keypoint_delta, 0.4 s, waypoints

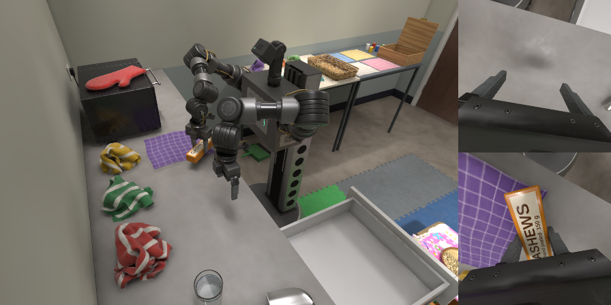R -132 767 985, 0 100 0, 89 0 -46, 49. L -6 684 671, 0 100 0, 43 0 -90, 110. Camera 1739, 0 63 78, 100 0 0

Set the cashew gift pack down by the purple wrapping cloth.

R429500549497500467504500534 L500500500
